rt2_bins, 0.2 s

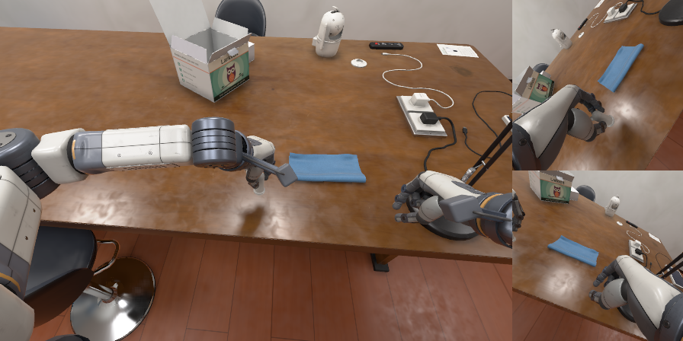R 348 -247 119, 8 22 -97, 100 -5 7, 1, tips 15 35 124, 16 58 125, 6 44 74, -10 40 66, -22 39 60. L 419 26 91, 0 1 -100, -91 41 1, 14, tips 15 -32 124, 24 -61 125, 6 -60 124, -10 -41 57, -22 -41 52. Camera 115 6 514, 61 5 -79, 8 -100 0

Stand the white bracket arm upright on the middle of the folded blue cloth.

0 128 128 128 128 128 128 252 128 128 128 128 128 128 128 128 128 128 128 128 128 128 128 148 99 129 128 128 128 255 129 125 127 128 129 128 128 130 128 128 127 127 128 128 128
